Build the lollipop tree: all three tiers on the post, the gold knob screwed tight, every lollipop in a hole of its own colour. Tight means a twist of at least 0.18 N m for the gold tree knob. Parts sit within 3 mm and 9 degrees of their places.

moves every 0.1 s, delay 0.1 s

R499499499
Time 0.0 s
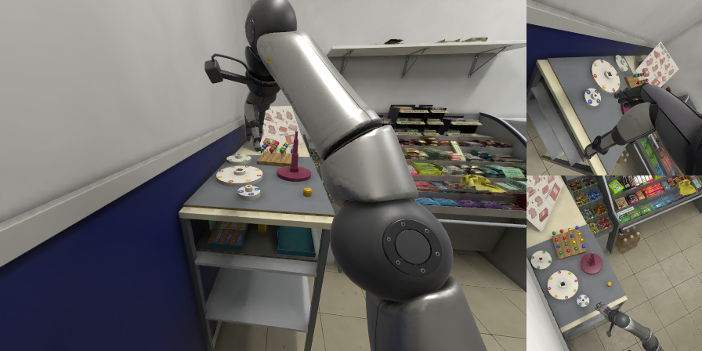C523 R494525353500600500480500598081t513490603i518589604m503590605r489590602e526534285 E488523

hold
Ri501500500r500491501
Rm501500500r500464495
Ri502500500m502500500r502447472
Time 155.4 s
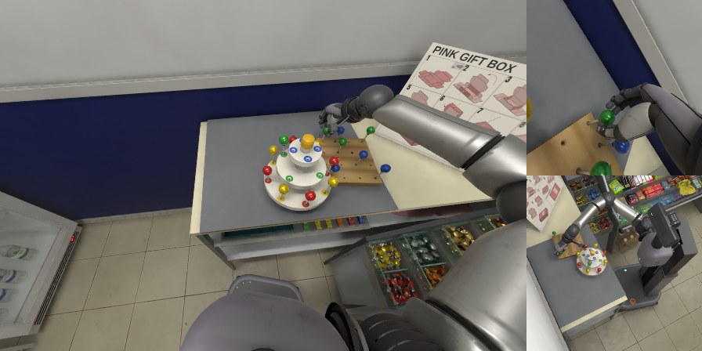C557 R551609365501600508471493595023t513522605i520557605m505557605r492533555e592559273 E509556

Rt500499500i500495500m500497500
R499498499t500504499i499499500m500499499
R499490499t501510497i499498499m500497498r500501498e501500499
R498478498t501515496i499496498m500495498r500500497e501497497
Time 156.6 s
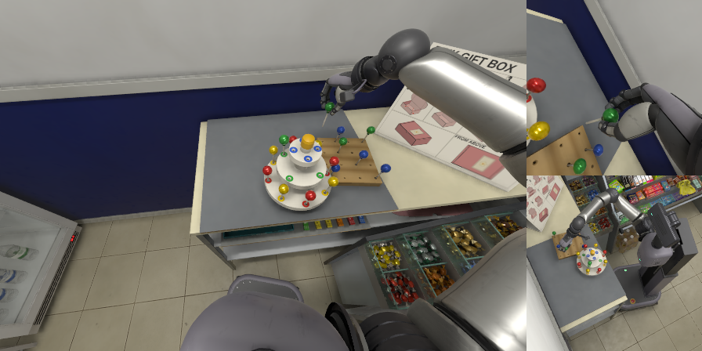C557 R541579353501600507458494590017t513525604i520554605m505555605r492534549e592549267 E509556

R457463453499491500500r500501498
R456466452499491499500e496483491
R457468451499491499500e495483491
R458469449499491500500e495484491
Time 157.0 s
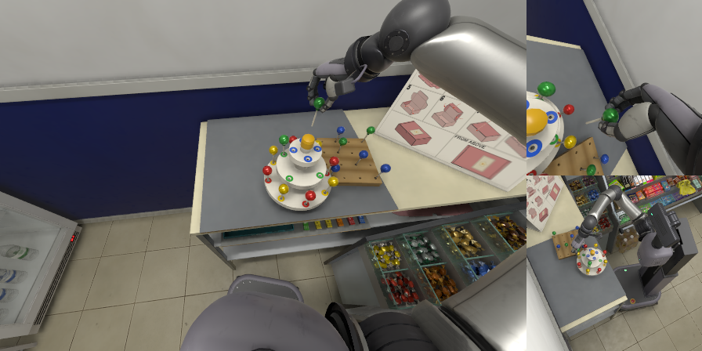C557 R528567339500600507449494586017t513525604i520554605m505555605r492535547e590543264 E509556

R462470446499491500500t500511497i499495499r499501500e496484489
R467475444499490500500e499487487
R479494447499490500500e508498485
R491518453499489500500
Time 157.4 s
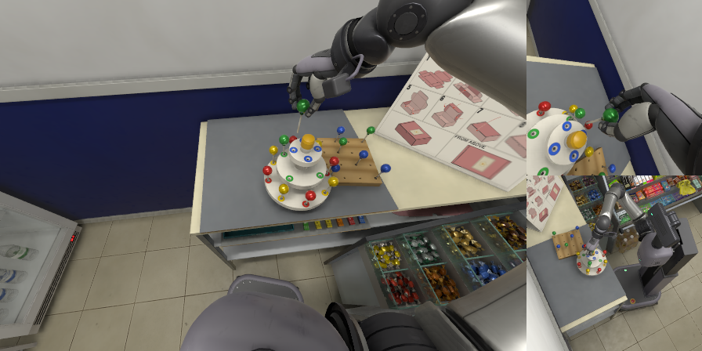C557 R516558321500600506440495580017t513525604i520554605m505555605r491536547e590538260 E509556

R498542467499489500500
R501555480499490500500
R500554490499492500500
R499543495499494500500
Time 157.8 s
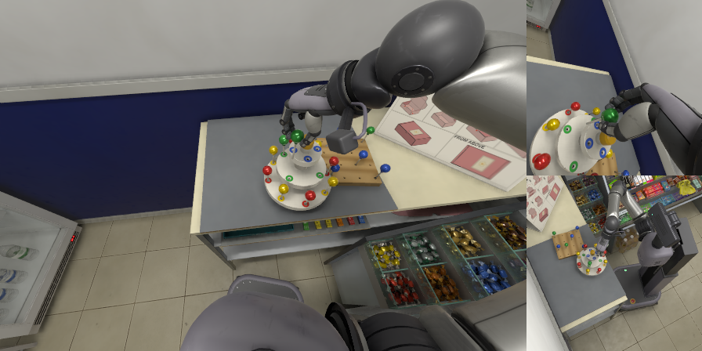C556 R515573311499600505430496572017t513525604i520554605m505555605r491536547e596545256 E509556

R498527498
R499513499500498500500
hold
R499501500
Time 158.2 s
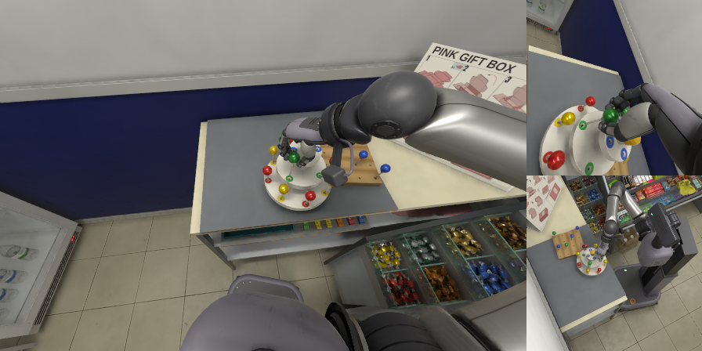C557 R515580310499600505428496569017t513525604i520554605m505555605r491536547e597548256 E509556

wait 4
R499500501
hold
hold
hold
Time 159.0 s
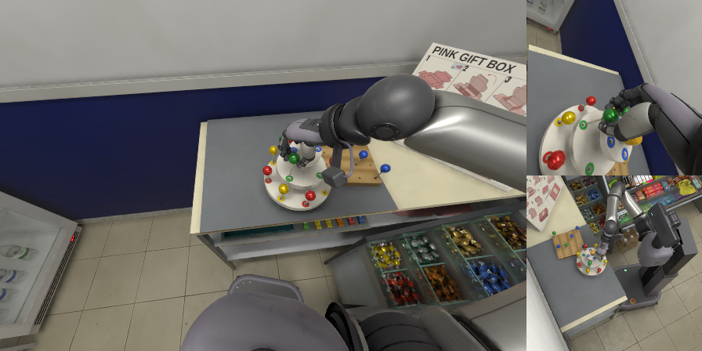C557 R515580310499600505428496569017t513525604i520554605m505555605r491536547e597548256 E509556

hold
R499503499501500500500
R499507498
R499510498502500501500e504509499
R499511499
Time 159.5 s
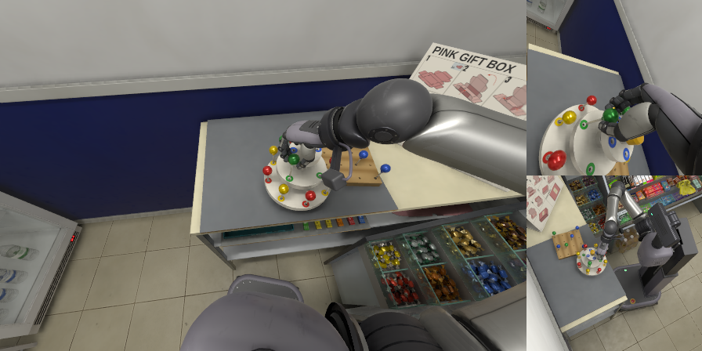C556 R515582310498600507428494569017t513525604i520554605m505555605r491536547e598549256 E509556

R499511500
R499510500500500500500t500508498i500496499m500495498
R499509500t500503499i500499499m500498499
R499507500t500499500i500501500m500501500
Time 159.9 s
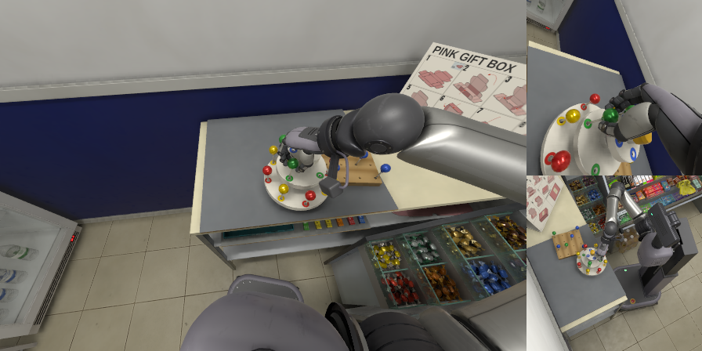C556 R516585310498600507428494569019t513524604i520555605m505555605r491536547e599550256 E509556

Rt500498500i500502500m500502500
Rt500497500i500503500m500503500
Rt500496500i500504500m500504500
Rt500494500i500506500m500506500r500499504
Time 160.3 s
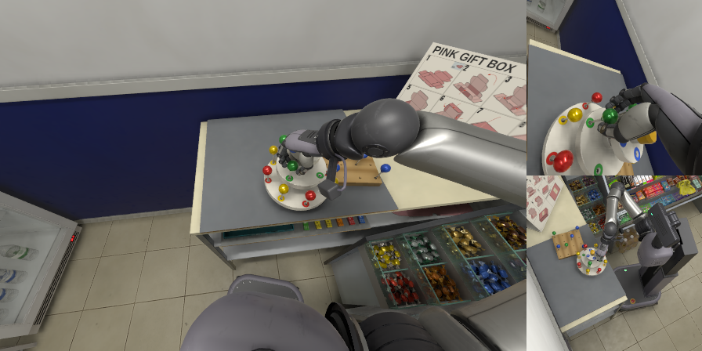C556 R516586310498600507428494569025t513521604i520558605m505558605r491536547e599551256 E509556

Rr501498505
Rr501498505
R499494500r500499504
R499485499r500500503
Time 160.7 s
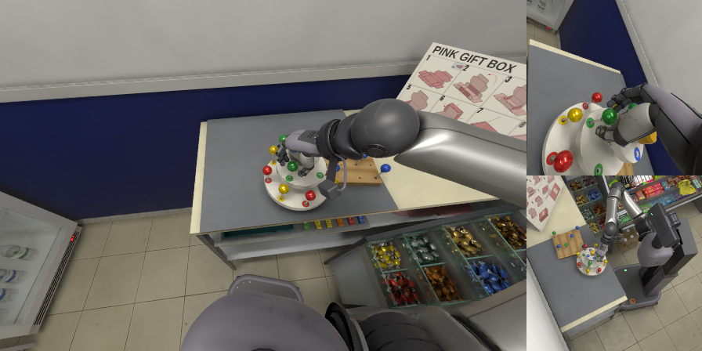C557 R516585310498600507428494569034t512516604i520562605m505563605r492533554e599551256 E509556

R501470501
R504455504499501499500
R513451513
R526459524498502499500
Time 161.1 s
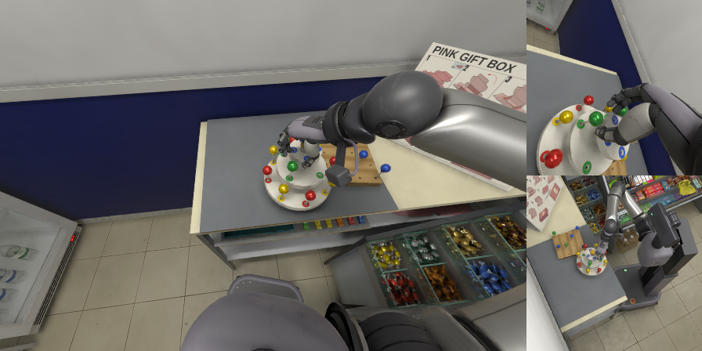C556 R518572313499600506429495570034t512516604i520562605m505563605r492534555e597547255 E509556

R537477535498502500500e502506503
R545498542498502500500
R547515544498502500500
R547527544498502499500
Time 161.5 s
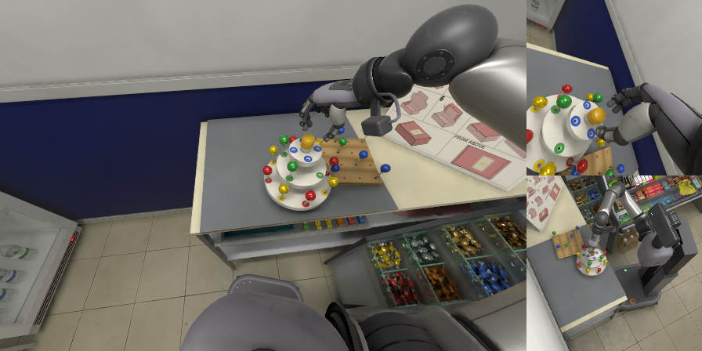C557 R530570324499600504430496571034t512516604i520562605m505563605r492534555e598550256 E509556

R545533542499502499500
R543538540499502499500
R541541539499502499500
R540544537499502499500e501520511
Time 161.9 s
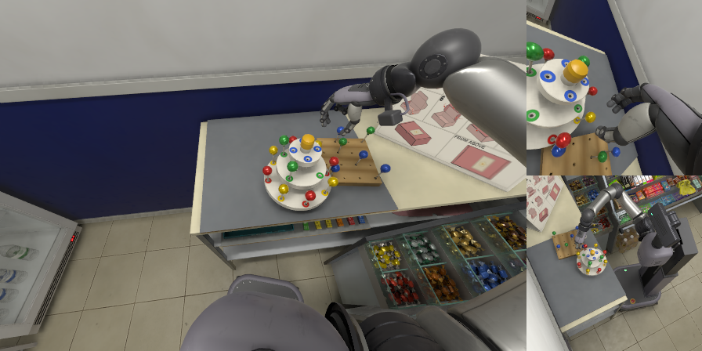C557 R545582337499600502431498573034t512516604i520562605m505563605r492534555e599555259 E509556

R538546536499502499500
R537547535
R533543530499501499500
R525536523
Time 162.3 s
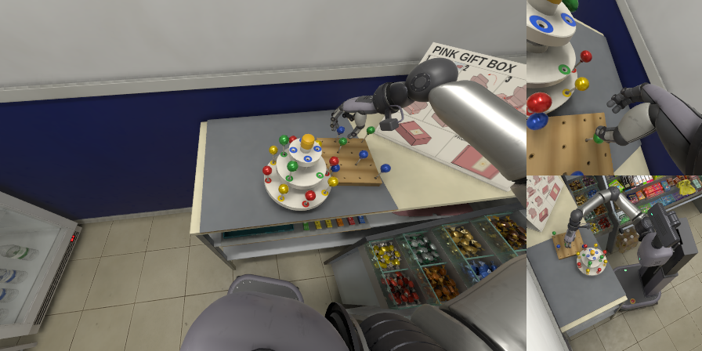C557 R559598349500600500433500574034t512516604i520562605m505563605r492534555e599561263 E509556

R516526515500501499500
hold
R503505503
hold
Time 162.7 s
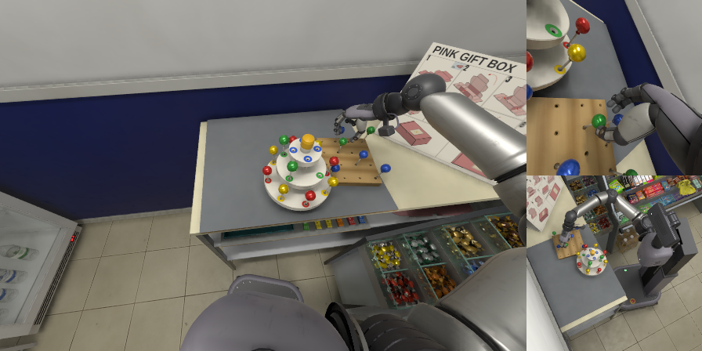C557 R562603352500600500433500574034t512516604i520562605m505563605r492534555e598563265 E509556

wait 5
R498499498
hold
hold
hold
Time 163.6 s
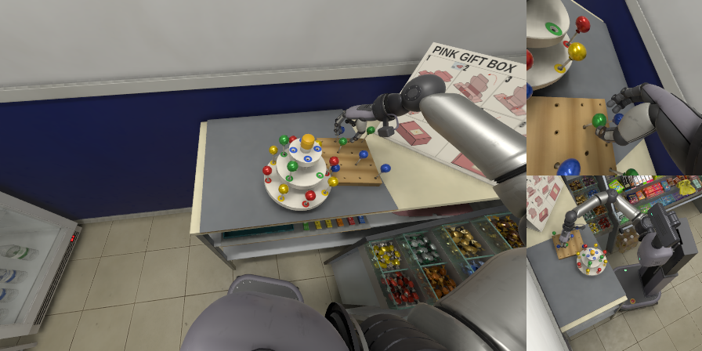C557 R562603352500600500433500574034t512516604i520562605m505563605r492534555e598563265 E509556

hold
R499505500502500496500
R498512499504500493500
R498515499504500493500
R498514499503500495500t500504500i500496500m500496500
